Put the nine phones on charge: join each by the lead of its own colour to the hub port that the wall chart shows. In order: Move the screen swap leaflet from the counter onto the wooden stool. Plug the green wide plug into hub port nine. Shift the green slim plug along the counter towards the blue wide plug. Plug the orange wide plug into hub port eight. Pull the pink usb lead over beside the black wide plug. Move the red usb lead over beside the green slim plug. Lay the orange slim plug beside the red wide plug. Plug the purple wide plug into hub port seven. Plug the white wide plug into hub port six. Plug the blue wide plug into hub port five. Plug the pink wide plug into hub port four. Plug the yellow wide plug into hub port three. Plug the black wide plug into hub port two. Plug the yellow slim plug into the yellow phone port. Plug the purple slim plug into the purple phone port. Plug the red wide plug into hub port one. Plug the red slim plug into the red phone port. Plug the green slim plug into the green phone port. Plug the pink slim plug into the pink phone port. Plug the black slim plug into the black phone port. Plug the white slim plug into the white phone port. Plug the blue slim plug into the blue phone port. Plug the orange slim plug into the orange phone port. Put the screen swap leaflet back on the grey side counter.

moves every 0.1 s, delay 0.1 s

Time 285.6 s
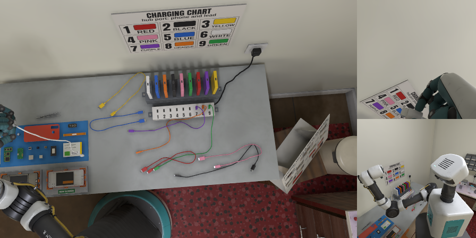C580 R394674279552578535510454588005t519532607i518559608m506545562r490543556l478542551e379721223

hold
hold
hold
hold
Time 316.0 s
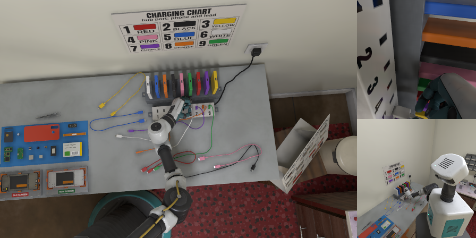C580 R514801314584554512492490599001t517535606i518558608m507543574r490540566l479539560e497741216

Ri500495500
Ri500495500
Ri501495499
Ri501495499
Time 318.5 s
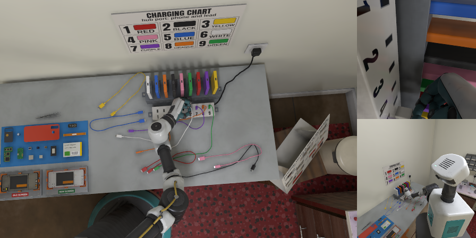C580 R514802315584553512492490599000t517539605i520548606m507545563r490543556l478542551e494744216

R502508498
R501502499t504521486i505481484
R501501499t502515491i503488490m500500502r500499502l500499501
Rt501504498i500502498m500499507r500499504l501499503
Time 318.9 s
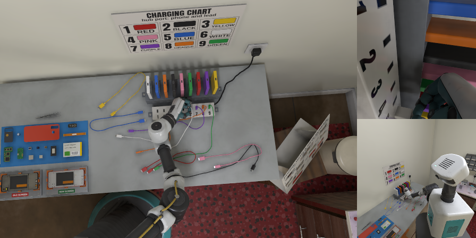C580 R514802315583554511493491599000t517538605i520548606m507545563r490543556l478542551e495743216

Rt500495501i498513501m499500507r500496507l501497506
Rt501492502i498514502m499500504r500498508l501498507
Rt501491503i498513502m500500502
Rt500495501i499505501m500500502
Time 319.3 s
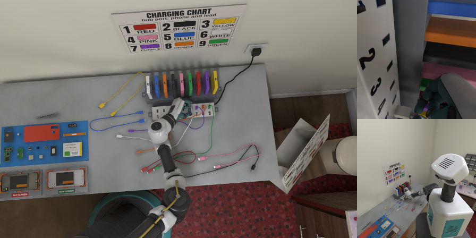C580 R514802314583554511493491599001t517535606i518558607m506544570r490540563l479539557e496743216

Rt500499500i500501500l500500501
R501501500i500498500m500500502
R497497500t500501500m500500502
R493493499t500501500m500500502
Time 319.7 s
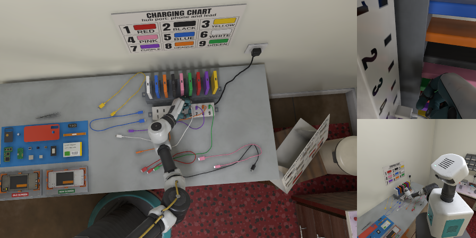C580 R514802314583554511493491599008t517531606i518563608m506544572r490540566l479539559e496743216

R489488497m500500502
R488485495t500497500i500504500
R485480493499500499500
R484478490497499498500
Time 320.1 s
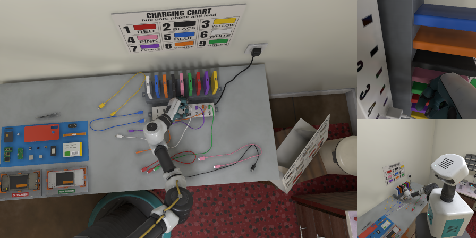C580 R509797313583554511493490599007t517531606i518563608m506544574r490540566l478539559e499739216

R485482484489498494500
R488489479481497489500t500499500
R489493479474496487500
R489494481470496487500
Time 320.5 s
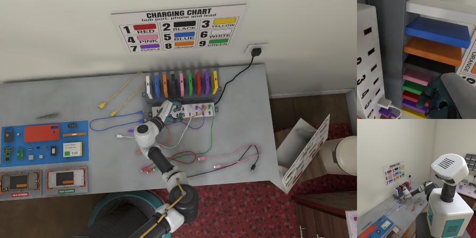C580 R502789307588548507489506599011t517529606i518566608m506544574r490540566l479539559e504729219

R490494484468495487500
R491495485467495489500
R491495485467494490500
R492494485468494491500
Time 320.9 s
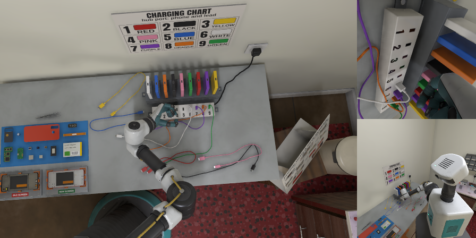C580 R498785299595531495488551585012t517528606i518566608m506544574r490540566l479539559e501730222

R494494486471494492500
R496494488475495494500
R498497491482496496500
R499498494488498497500
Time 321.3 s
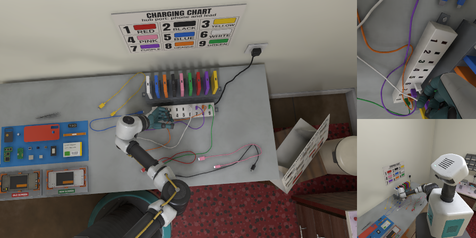C580 R494782293598518493489582556012t517528606i518566608m506544574r490540566l479539559e496736223

R501500497494499498500
hold
hold
hold
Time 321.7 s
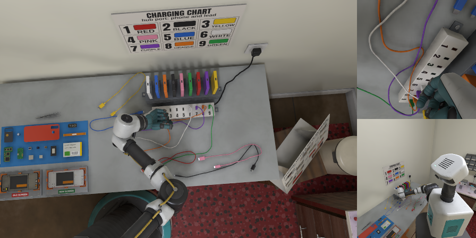C580 R493781292599514493491588546012t517528606i518566608m506544574r490540566l479539559e494739223

hold
B500500501
B499500507
B498499520
B496497535
B495496548
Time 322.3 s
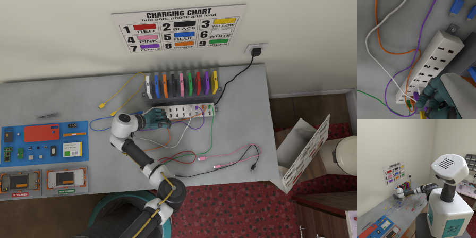C580 R490781294599514496490588546012t517528606i518566608m506544574r490540566l479539559e492739225

B493495558
R502501500 B492495565
B492495570
B492494573
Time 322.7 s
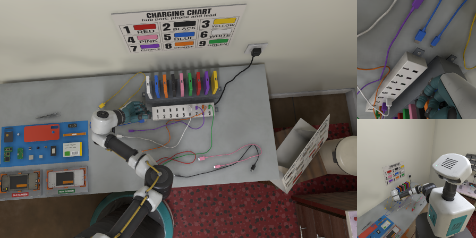C580 R463781306598514515481588543012t517528606i518566608m506544574r490540566l479539559e476739240

B492494571
B493495568
B494496560
B495496551
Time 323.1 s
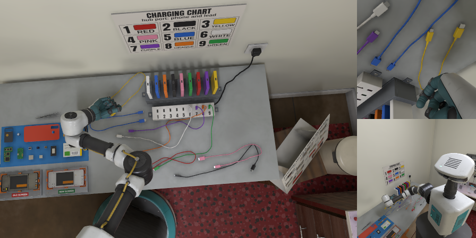C580 R435781312593514533473588539012t517528606i518566608m506544574r490540566l479539559e463739249

B496497539
B497498525
B498499511
hold
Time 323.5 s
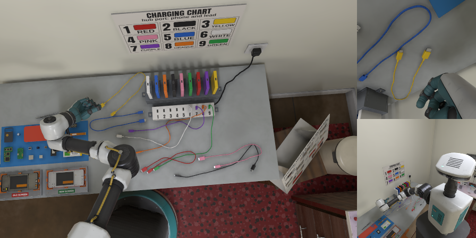C580 R416781313588514545468588535012t517528606i518566608m506544574r490540566l479539559e452739254

hold
hold
hold
R504504500495498498500
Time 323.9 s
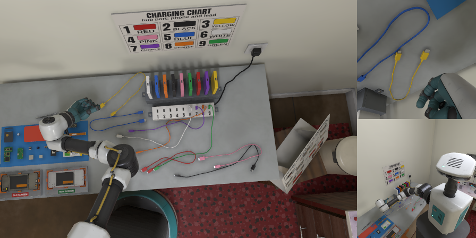C580 R416781313588514545468588535012t517528606i518566608m506544574r490540566l479539559e452739254

R506507498489495496500
R508509496482491494500
R509511495477488493500
R511513494472486492500
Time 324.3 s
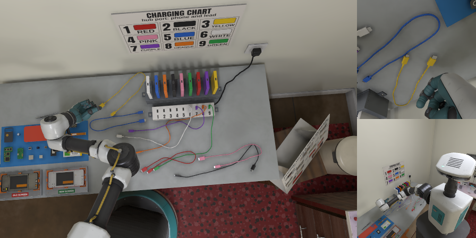C580 R417783312586516549471594520012t517528606i518566608m506544574r490540566l479539559e453736256

R513514493469485491500
R514513493469485491500
R515512492469485492500
R516511492468484493500
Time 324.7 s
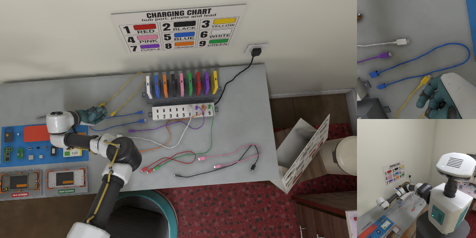C580 R422788309577528557485595473012t517528606i518566608m506544574r490540566l479539559e455727260

R518510491468484494500
R519510491468484495500
R520508491468484496500
R521507491468483497500
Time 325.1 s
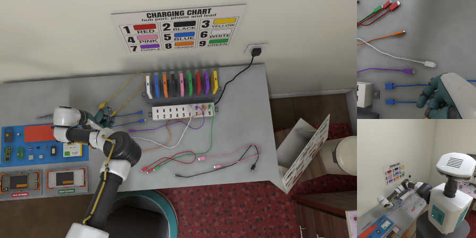C580 R428793305567548557504574432012t517528606i518566608m506544574r490540566l479539559e455719263

R521506490469483497500
R522506490468482498500
R523506491468482500500
R523506492469482501500
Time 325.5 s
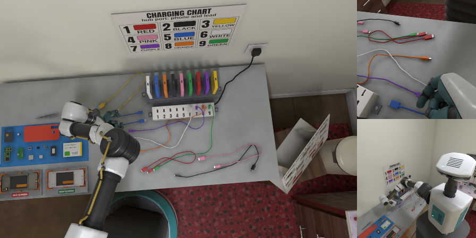C580 R436796300556570545527536411012t517528606i518566608m506544574r490540566l479539559e455713265

R522507494472483502500
R521514499479487503500
R518521504486492502500
R514524505493496501500
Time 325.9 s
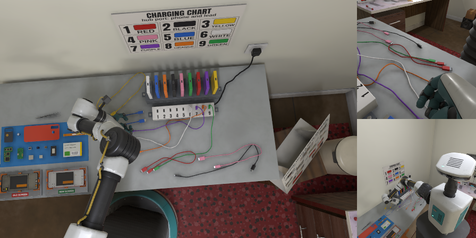C580 R444800297545585526548502412012t517528606i518566608m506544574r490540566l479539559e456713265

R510522505
R506514504
hold
hold
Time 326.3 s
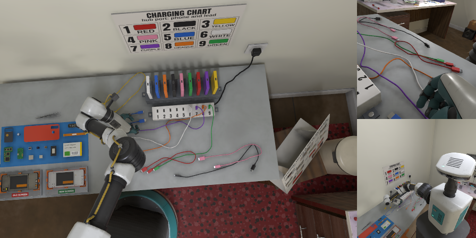C580 R449808298543587522551496414012t517528606i518566608m506544574r490540566l479539559e458727259

hold
hold
R506510506500504502500
R510519509499509503500
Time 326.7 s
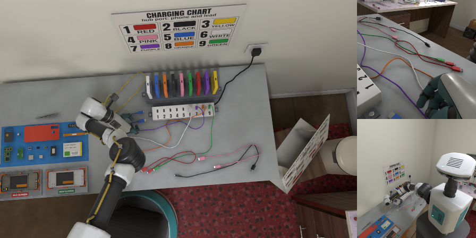C580 R449808298543587522551497414012t517528606i518566608m506544574r490540566l479539559e458727259

R511523510499510503500
R510522508499507502500
R508518506500504501500
R506515504
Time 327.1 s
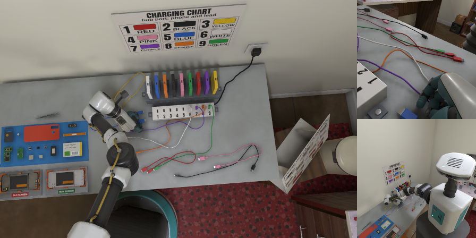C580 R453816301542589515540497408012t517528606i518566608m506544574r490540566l479539559e452737255

R505511504
R504509503
R503507502
hold
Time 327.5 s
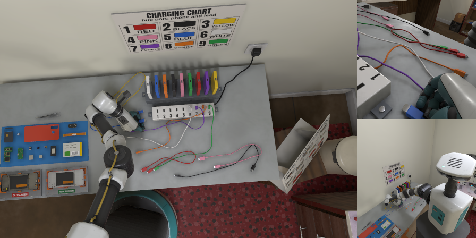C580 R454819302543589516539498408011t517529605i518566608m506544574r490540566l479539559e448741253

R502506501499500500500t500504501i500495500
hold
Ri500495500
Ri501495500
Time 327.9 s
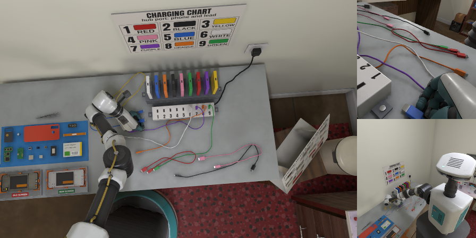C580 R454819302542589516539498408007t518531606i518562608m506544574r490540566l479539559e447741253

Ri501495500
Rt500501500i501497499
Rt500507498i501492496m500500497r500500498l500500498
Rt501512495i502488493r500500497l501500497
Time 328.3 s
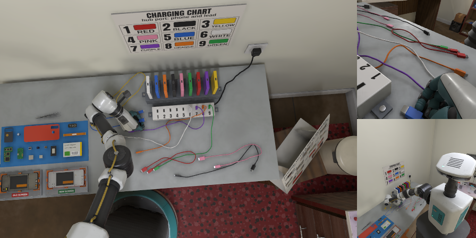C580 R454819302543589516539498408005t518532606i519560608m506544574r490540565l479539559e447741253

Rt501512495m500500497
R502506500i502487493m500500497r500500497l501501497
Rm500500497r500500497
Rt501512494m500500497l500500498
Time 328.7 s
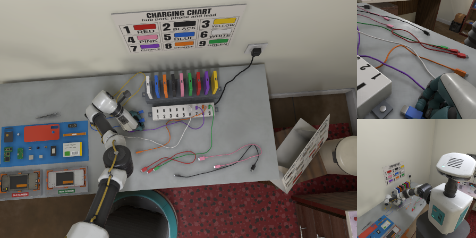C580 R454819302543589516539498408004t518533606i518560608m506544570r490540562l479540556e447741253

Rm500500497r500500497l500500498
hold
Rm500500497r500501497l500501498
R502503500t500510496i502489495m500500497l500501498
R502496501t500508496i502490495
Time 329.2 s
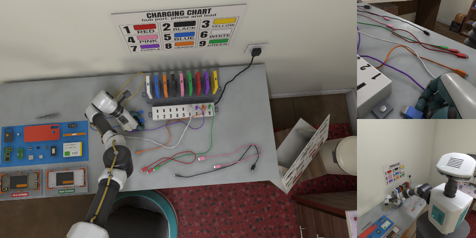C580 R454819302543589516539497408004t518533606i518560608m506544566r490541558l479540553e447741253

R502486501t500507497i502491496m500501498r500501499l500501499
R501476502t500504498i501494497l500501499
R492468503499504502500t500503499i501495498r500502499l500501500
R478463506498512505500i501495497
